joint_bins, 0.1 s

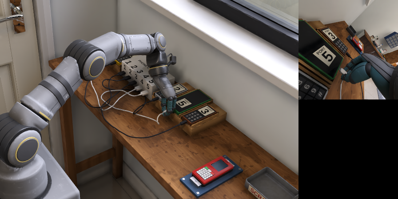R joints -14 57 3 54 146 -91 -60, 561 39 845, -8 0 -100, -16 -99 1, 8, tips 12 29 105, 18 51 105, 4 49 106. Torso joints 477. Base. Camera -150 -768 1689, 50 63 -60, 80 -59 5

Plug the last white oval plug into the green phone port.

128 128 128 128 128 128 128 0 128 128 128 128 128 128 128 128 128 128 128 128 128
